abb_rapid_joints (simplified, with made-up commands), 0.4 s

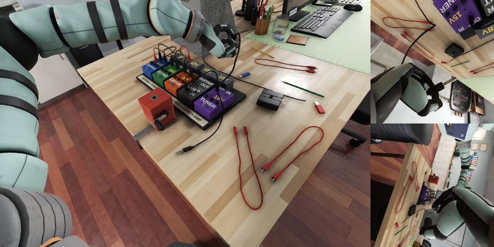R joints 93 124 -80 113 -35 67 28, 442 -366 270, 73 23 -65, -30 95 0, 14, tips 14 21 90, 14 58 92, 5 37 62. L joints 109 78 -89 100 -54 30 13, 643 146 286, 88 -47 -4, 35 59 73, 3, tips 15 -27 90, 16 -48 91, 6 -38 53. Torso joints 168. Base. Head 28 38. Camera 185 39 489, 54 36 -76, 45 -89 -10
T_ROB_R: MoveAbsJ [93.4,124.1,-80.2,113.0,-34.7,66.6,27.7], v10, fine, tool0;
T_ROB_R: g_MoveTo 13.8;
T_ROB_R: Set_thumb [14.2,20.7,90.2];
T_ROB_R: Set_index [14.1,57.8,91.7];
T_ROB_R: Set_middle [5.0,36.6,62.4];
T_ROB_L: MoveAbsJ [108.5,78.0,-88.5,99.9,-54.4,29.6,12.8], v10, fine, tool0;
T_ROB_L: g_MoveTo 3.0;
T_ROB_L: Set_thumb [14.5,-27.3,90.5];
T_ROB_L: Set_index [15.8,-47.7,90.7];
T_ROB_L: Set_middle [5.7,-38.2,52.7];
Set_torso [168.4];
Set_base [0.0,0.0,0.0];
Set_head [27.6,38.2];

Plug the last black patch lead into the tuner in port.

T_ROB_R: MoveAbsJ [93.9,124.8,-79.3,113.0,-34.9,67.5,28.2], v10, fine, tool0;
T_ROB_R: g_MoveTo 13.7;
T_ROB_R: Set_thumb [14.1,20.6,90.5];
T_ROB_R: Set_index [14.2,58.1,92.0];
T_ROB_L: MoveAbsJ [116.7,76.3,-101.3,99.8,-48.4,20.7,37.2], v150, fine, tool0;
T_ROB_L: g_MoveTo 0.0;
T_ROB_L: Set_thumb [16.3,-44.3,82.5];
T_ROB_L: Set_index [19.7,-30.9,76.1];
T_ROB_L: Set_middle [5.7,-37.5,53.3];
Set_torso [163.5];
Set_base [0.0,-0.1,0.0];
